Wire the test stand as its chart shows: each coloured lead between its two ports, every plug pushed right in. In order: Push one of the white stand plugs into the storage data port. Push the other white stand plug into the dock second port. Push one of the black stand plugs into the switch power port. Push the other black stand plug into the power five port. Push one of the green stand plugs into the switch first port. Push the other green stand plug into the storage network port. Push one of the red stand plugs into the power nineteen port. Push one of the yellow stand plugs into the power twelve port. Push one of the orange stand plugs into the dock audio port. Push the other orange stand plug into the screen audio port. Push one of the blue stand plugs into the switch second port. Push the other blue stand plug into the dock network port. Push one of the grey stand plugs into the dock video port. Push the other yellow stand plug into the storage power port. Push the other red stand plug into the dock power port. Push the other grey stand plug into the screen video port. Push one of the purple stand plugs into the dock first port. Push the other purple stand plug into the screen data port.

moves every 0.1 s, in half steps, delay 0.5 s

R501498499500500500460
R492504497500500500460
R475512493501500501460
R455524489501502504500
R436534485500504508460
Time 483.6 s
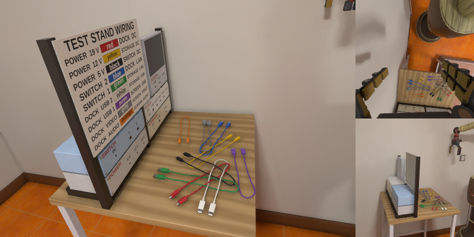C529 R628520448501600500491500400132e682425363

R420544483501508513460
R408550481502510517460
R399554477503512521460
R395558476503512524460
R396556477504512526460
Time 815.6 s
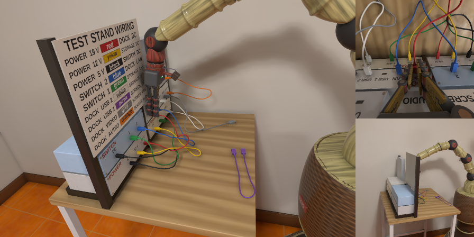C529 R467596450482598505473500404015e569489408

R569470508501538501500
R588486518500558500508
R595500525500572500500
R592510528500578500500
R589514528499582499500
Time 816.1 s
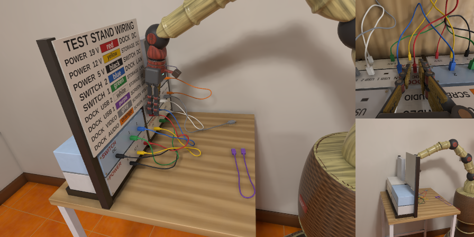C529 R469593450482598505470500405020e571487407

R585512526500584497500
R581510524500584497500
R578510524501584499500
R578510527501584499500
R578514524500584497500
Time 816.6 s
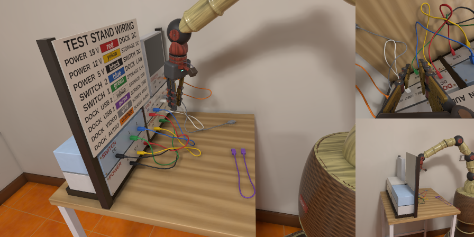C529 R493593456487598516418499443027e586478403

R576516526500582497500
R576520526501582499500
R576528526501584499500
R576538526500582497500
R575548527500580497500
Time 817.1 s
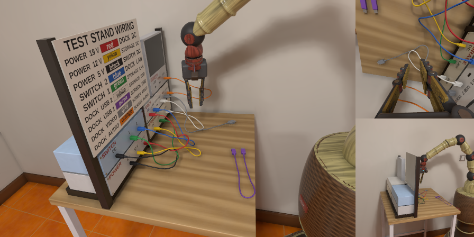C529 R513596462502598520401499514028e591476404

R574552525501576499500
R569554524501568499500
R560554519501552499500
R546554515501532499500
R528548507501516499500
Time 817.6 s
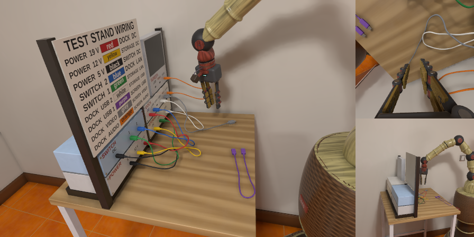C529 R533606469517598513436500577028e592478410

R514536501
R506524497
hold
hold
hold
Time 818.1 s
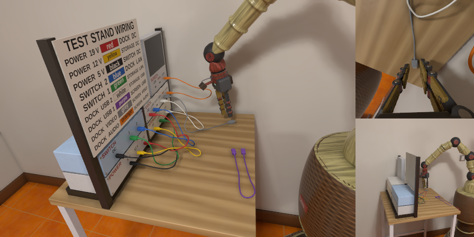C529 R546620474521597506473500596028e591483418

hold
R501498499
R500502500499500501500
R501506499500502503500
R501508499500502503500
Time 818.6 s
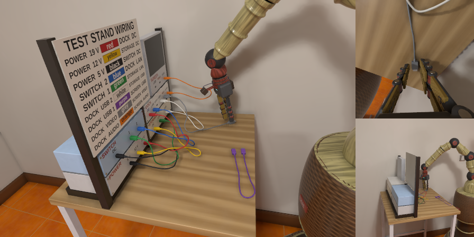C529 R547624474522597506473500596028e590485419

R502508496
R500508497
R501508499
R501506499
R501504499
R501504499
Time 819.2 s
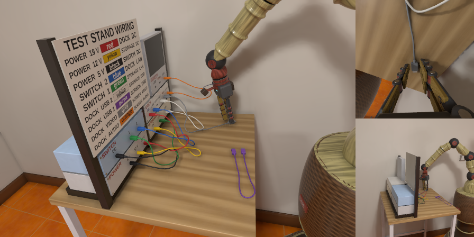C529 R547626474520598505474500596028e589485420

R503504497
R503504497
R501496499
hold
hold
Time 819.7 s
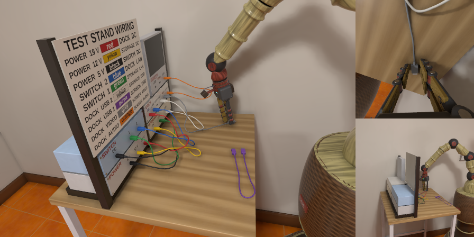C529 R547628474520598505474500596028e588486421

hold
hold
hold
R503496497500500500472
hold
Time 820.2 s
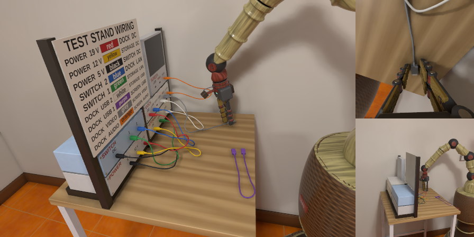C529 R547628475520598505473500596028e588487421

hold
hold
hold
hold
hold
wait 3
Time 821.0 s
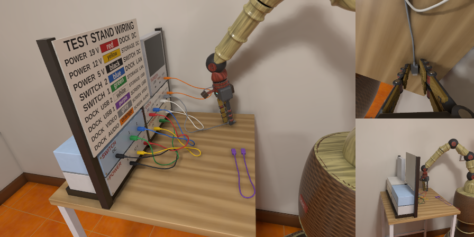C529 R547628474520598505473500596020e588487421

R500496497
R502484496
R502466493501498501500
R502446485501486501500
R500434476500470500500
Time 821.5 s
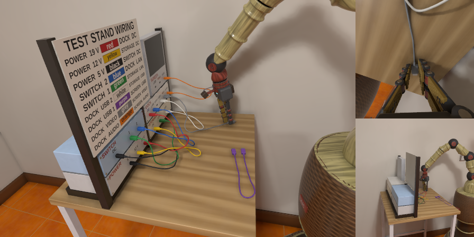C529 R547628474520598505473500596019e588487421

R498424467500454500500
R492422464500444500500
R483422469500438500500
R476428479499438499500
R468434491499436499500
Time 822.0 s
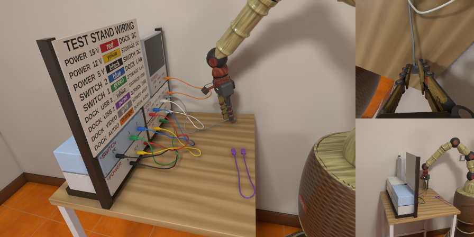C529 R547619472519598508463499593019e593481415

R463438498500436500500
R462442502500436500500
R461444505500438500500
R461448505500438500500
R461448505501436501500
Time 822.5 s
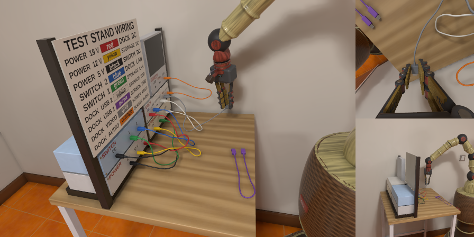C529 R542602466513598516424499565019e601474405

R458450508501436501500
R458454510501436501500
R454460514500436500500
R449464518501436501500
R445472522501436501500
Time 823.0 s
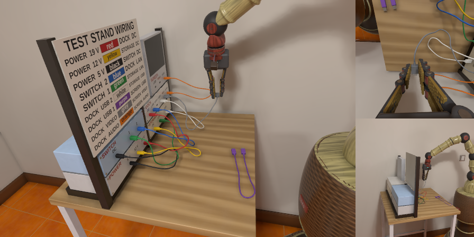C529 R531587467501598521400500508019e606470400

R442476525501436501500
R439482528501436501500
R436484530501436501500
R434486532501438501500
R432486532501440501500
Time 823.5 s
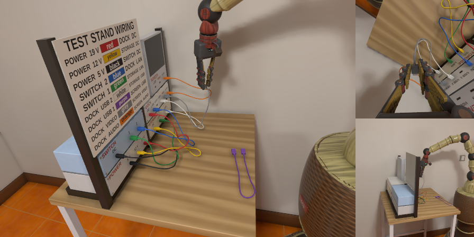C529 R518578472490598519412500452019e604470402

R432490529501446501500
R435492526503454503500
R444500521503470503500
R450502516501486501500
R463504509
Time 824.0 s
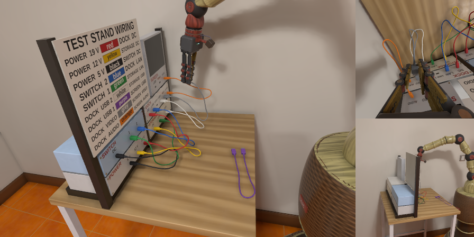C529 R500575480482598510451500413019e593476412

R473506506
R489502502
hold
R503494497
hold
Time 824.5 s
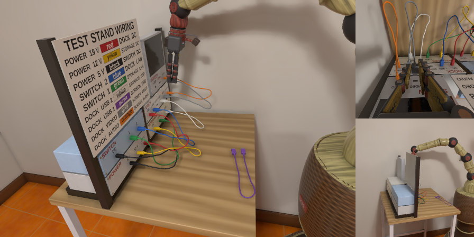C529 R486575486480598505473500404019e583483419

hold
hold
R500496497
R497496500
R493498501
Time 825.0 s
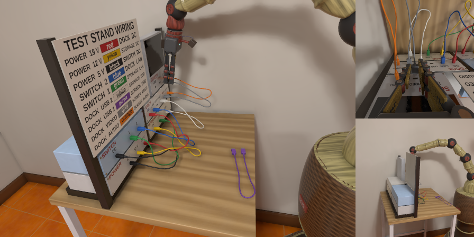C529 R484576486479598506473500404019e581485421

R490500501501498499500
R492498500
R492494500
R494494500
R494498500
